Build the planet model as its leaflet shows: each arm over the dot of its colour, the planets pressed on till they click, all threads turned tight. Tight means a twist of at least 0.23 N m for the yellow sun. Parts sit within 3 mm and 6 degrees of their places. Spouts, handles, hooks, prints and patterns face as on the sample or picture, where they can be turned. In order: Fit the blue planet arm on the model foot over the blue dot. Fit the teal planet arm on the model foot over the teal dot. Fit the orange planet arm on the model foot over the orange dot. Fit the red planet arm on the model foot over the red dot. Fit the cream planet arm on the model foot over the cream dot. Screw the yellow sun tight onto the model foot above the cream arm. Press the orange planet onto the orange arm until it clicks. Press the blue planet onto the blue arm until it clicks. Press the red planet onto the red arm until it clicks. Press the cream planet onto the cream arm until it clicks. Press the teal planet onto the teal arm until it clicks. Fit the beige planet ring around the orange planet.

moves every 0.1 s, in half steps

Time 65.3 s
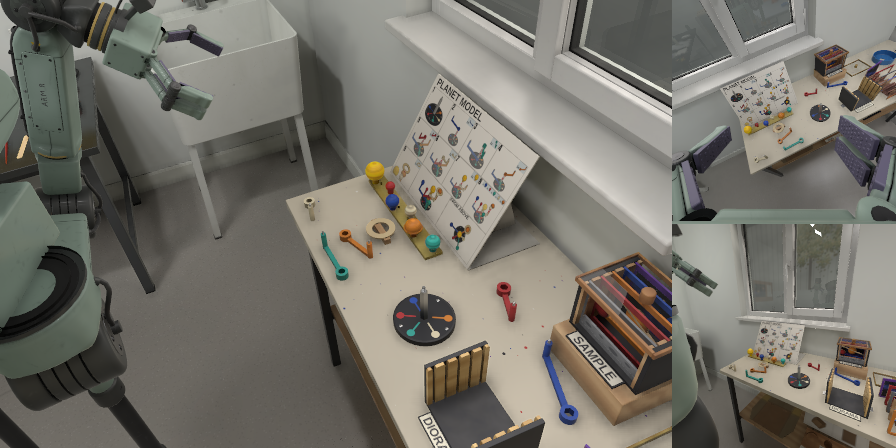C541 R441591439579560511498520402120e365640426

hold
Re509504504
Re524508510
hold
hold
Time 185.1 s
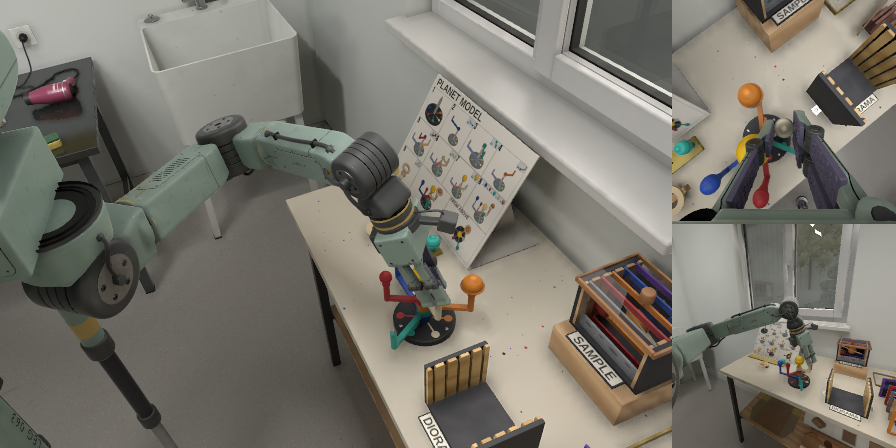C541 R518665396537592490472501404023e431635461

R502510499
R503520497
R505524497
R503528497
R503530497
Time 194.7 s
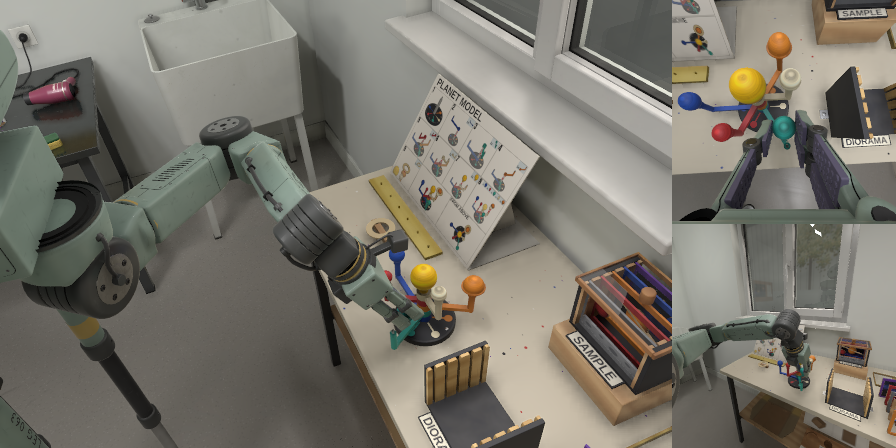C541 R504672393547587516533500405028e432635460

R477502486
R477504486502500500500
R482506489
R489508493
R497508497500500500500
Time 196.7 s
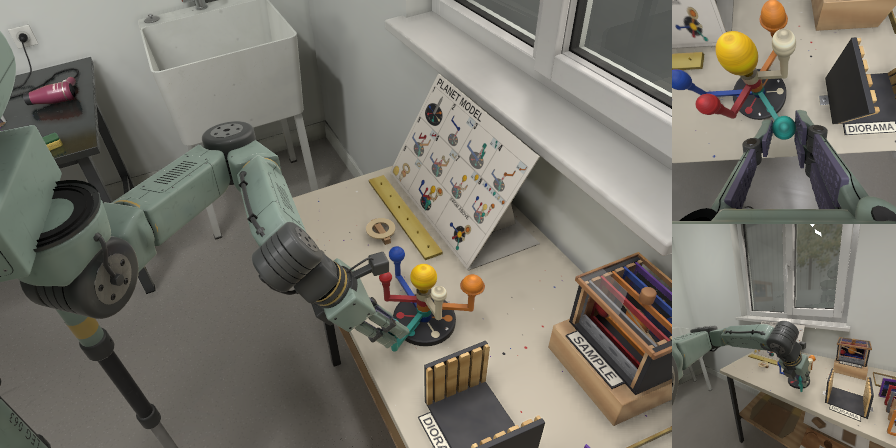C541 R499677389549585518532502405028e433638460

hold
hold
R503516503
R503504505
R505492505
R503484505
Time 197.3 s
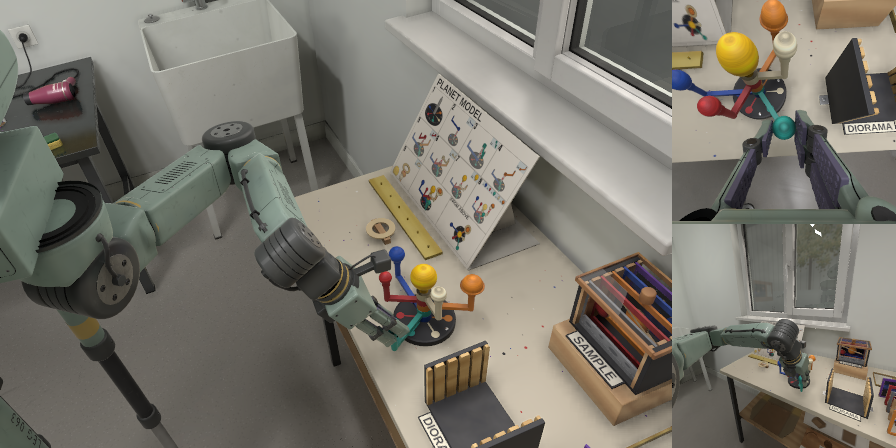C541 R499676389547587517532501405028e433638460

R503486503
R501490502
hold
hold
R498496500
hold
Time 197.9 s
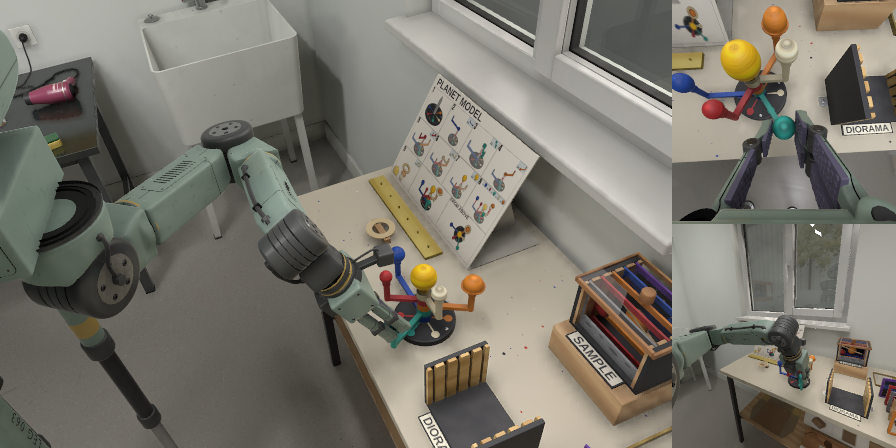C541 R499675390546587516533500405028e432637460

hold
hold
R498494500
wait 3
R497504497
R495512497
R495512497
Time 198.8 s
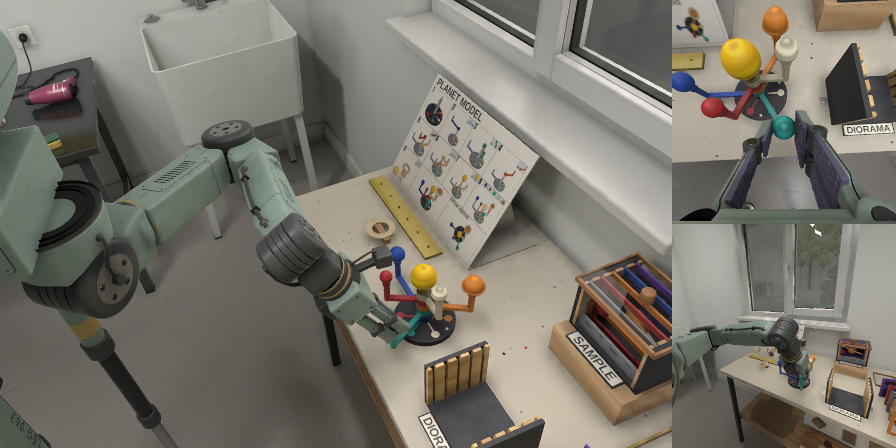C541 R499676389548586517533501406028e433637460

R498508500500500502511
R500504500
R500500500
hold
R500494500
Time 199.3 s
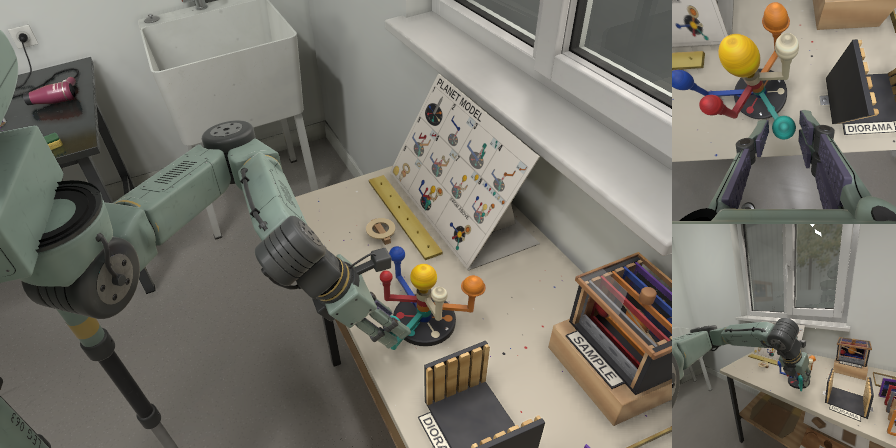C541 R499676389547586517533501406039e433637460

R500482500e501484502
R500466500e501454506
R501448506500498500500e499436506
R501440515498496501532e492444508
R498446533497490503500
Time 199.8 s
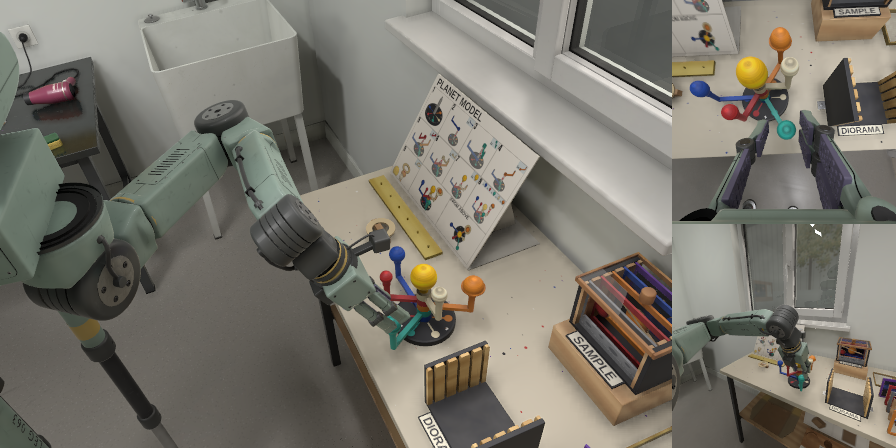C541 R499666391547587517534501406039e432627461

R498458551495484503500e459474515
R498474576495478505500e435462521
R498486594495472505500e427470519
R497498606495468505500e425492519
R496510608495468505500
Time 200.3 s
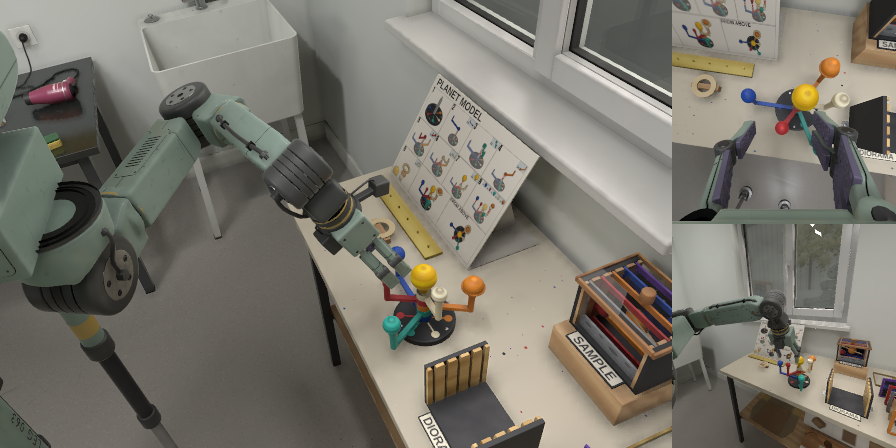C541 R498660411539589522553498415071e417621465

R496516610495466505500
R496520610497466505500
R495522612497466505500
R496524610499466504500e460508505
R494530610499466504500e471506501
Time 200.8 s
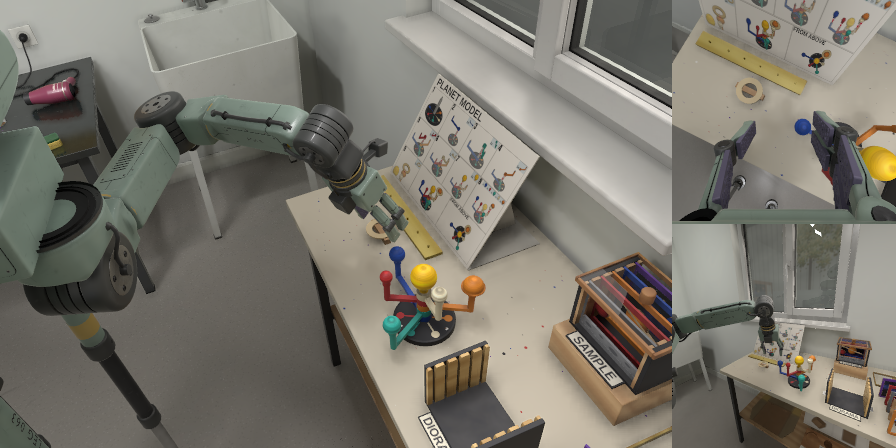C541 R497665441527592528577498436071e404625467

R495536604500466502500e479512501
R498546594501468502500
R497556580501470502500
R499560555502478500500
R500562535502486499500
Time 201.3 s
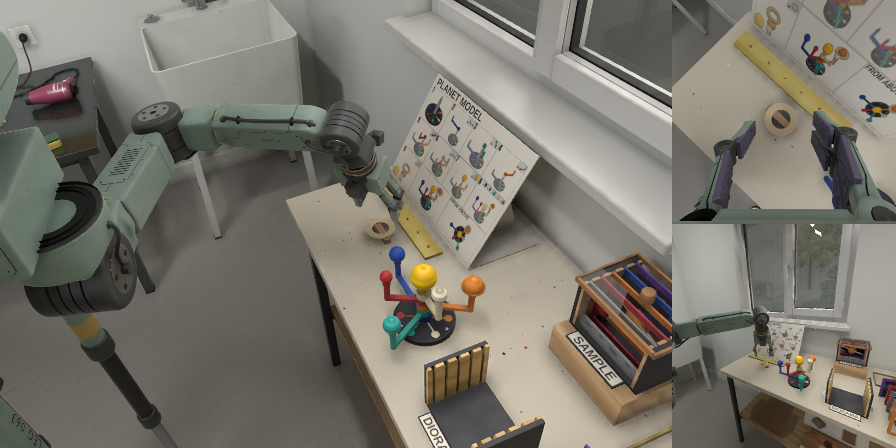C541 R496678463516593534591500459071e400631467

R500552516502494500500
R501536504
R500518500
hold
hold
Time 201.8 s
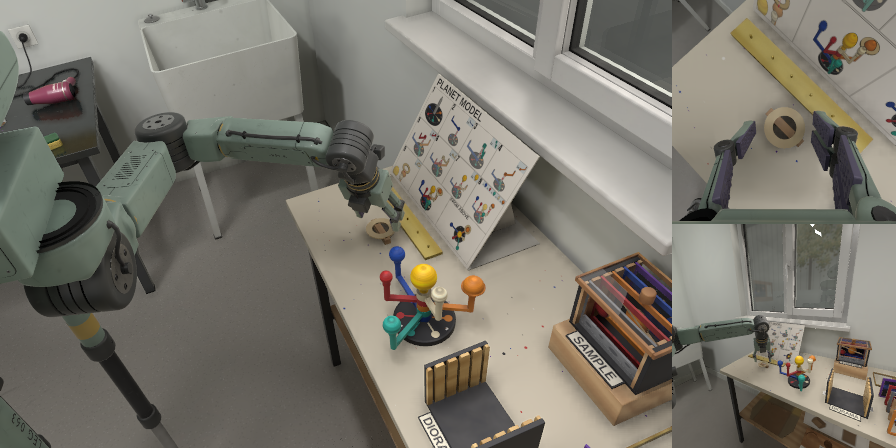C541 R496686466515593535592500461071e400635467

hold
hold
R500510500
R500520498
R500528500500500498500
R500530500e496506499
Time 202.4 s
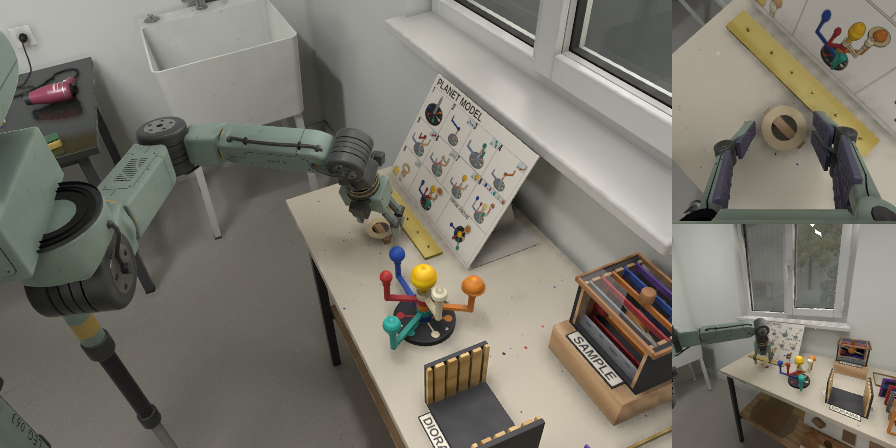C541 R496691466515592535592499461071e400637467

R500526500e496508499
R500518500500500500487e502506499
R500512500
hold
hold
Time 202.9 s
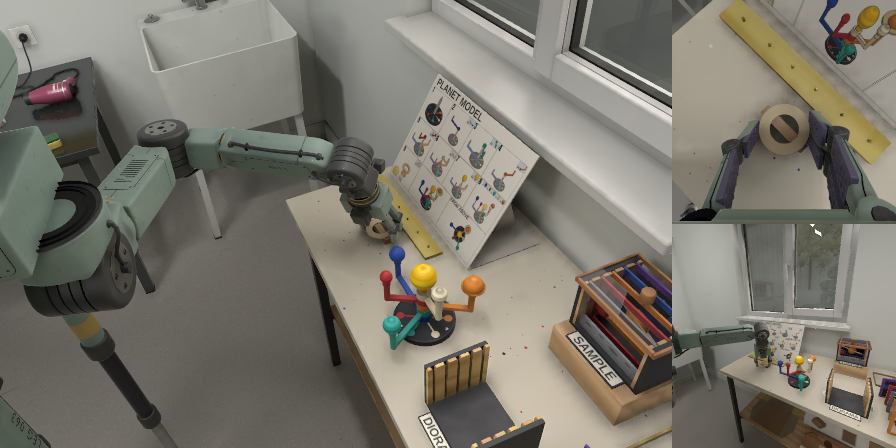C541 R497694466515592535592499461060e399638467

R498502500
hold
R498502500500500500497
R498500500
R498488500
R501470496
R508452483500504502500
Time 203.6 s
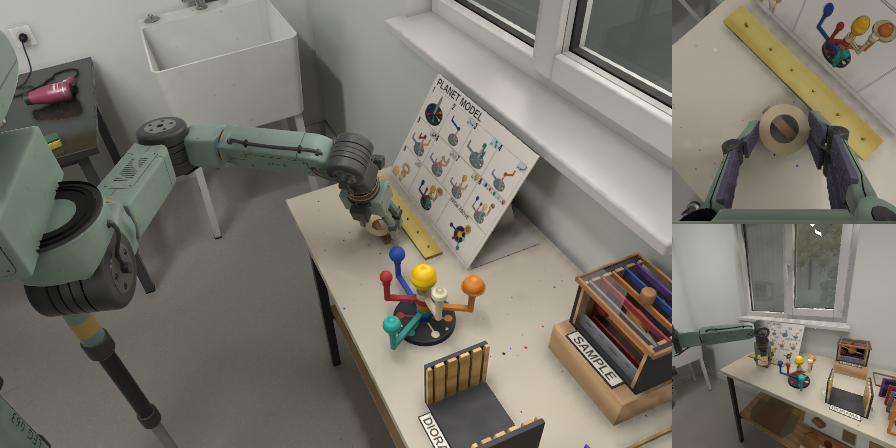C541 R497690465515592535592499461060e400637467

R520444468500512502500
R533442448498520501500
R544442430498528501500
R550446422498532501500
R553450416498534501500
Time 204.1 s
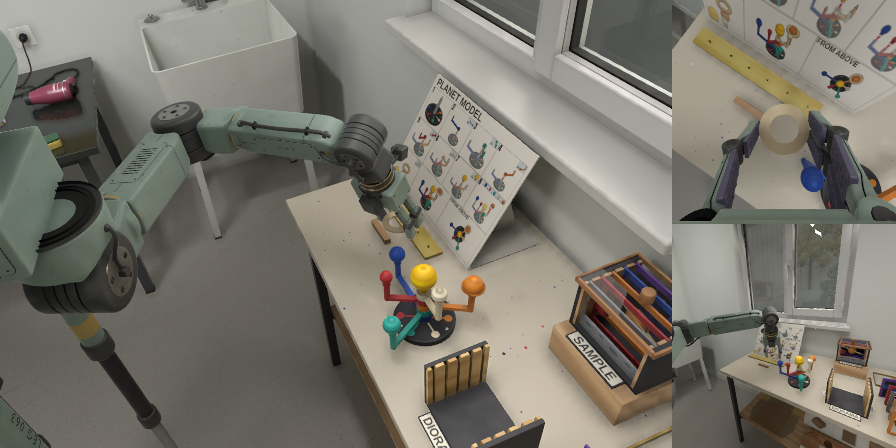C541 R507675448521593529581500442060e410630467

R553456416498532501500
R554458412498534500500
R554460412500534500500
R554460412500532498500e564470481
R554462414500532498500e563466476
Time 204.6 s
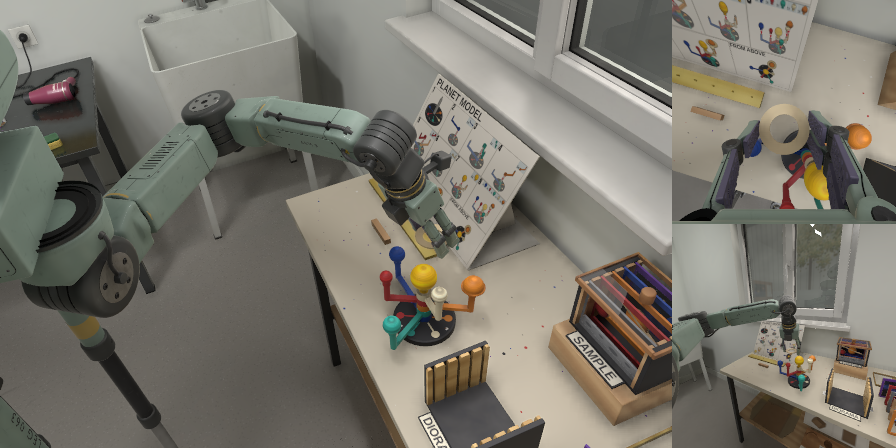C541 R521664425529593522560500420060e428624463

R554466414501532496500
R553476416501530496500
R548486423500526498500
R535506443500518498500
R524522463
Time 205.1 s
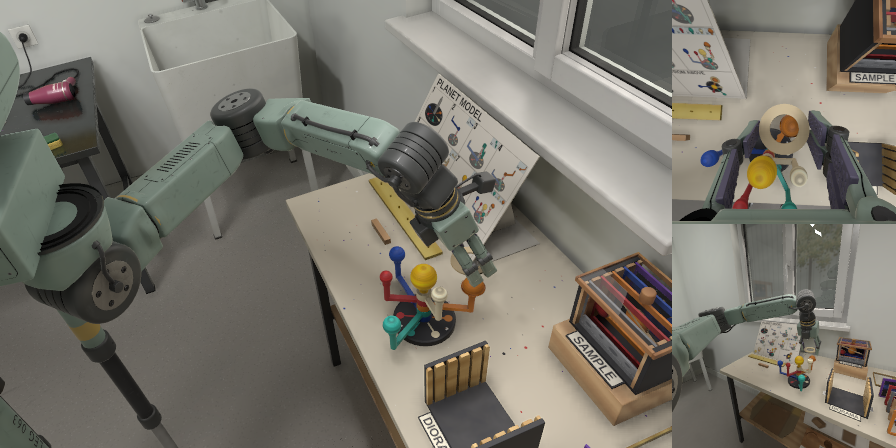C541 R532661406535593516541500409060e443621455

R511530482
R503526495
R500516500500502500500e498502501
hold
hold
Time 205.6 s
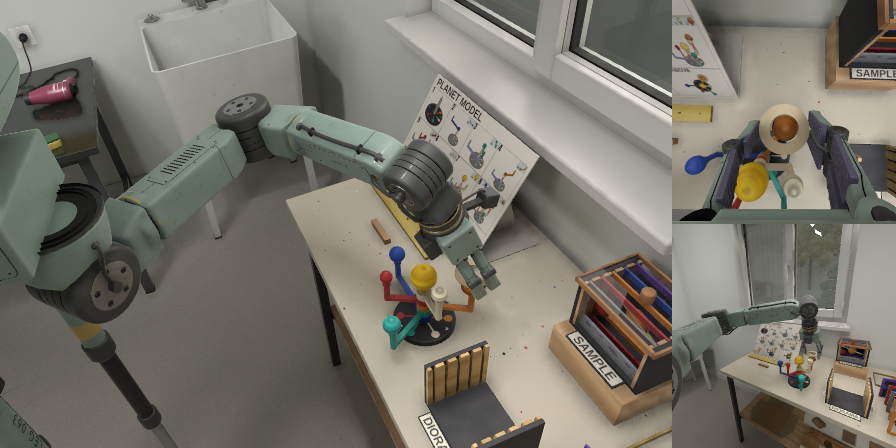C541 R533666405535592515540500408060e445622454

hold
hold
R500510498
R500522498
R500526498
R500524500
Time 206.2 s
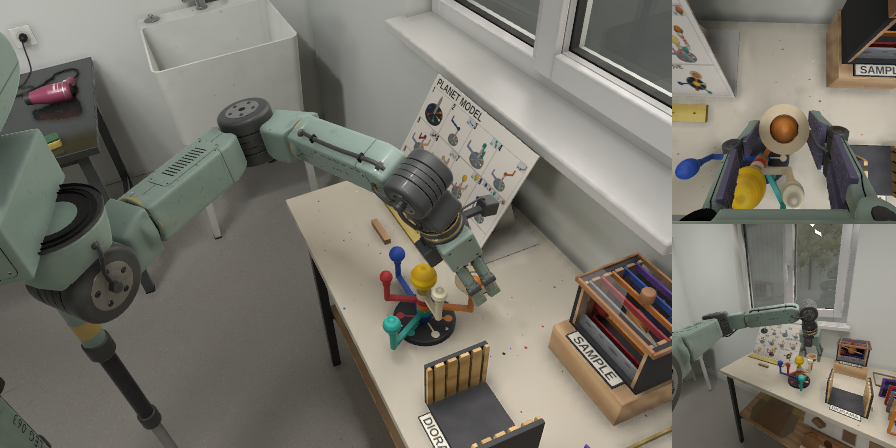C541 R534670404535592515540500408060e445624454

R500520500
R500516500
R500508502
R500504502
hold
hold
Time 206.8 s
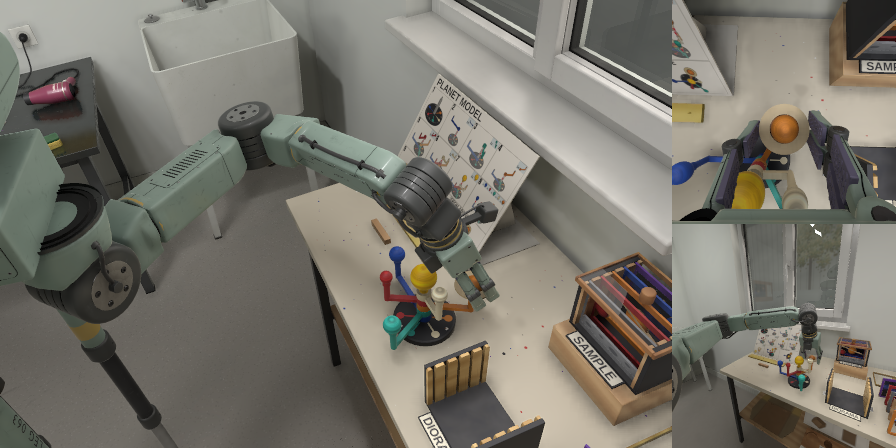C541 R534673405535592515540500408060e445626455

hold
R500498500500500500514
R500496500
R500496500
R500494500
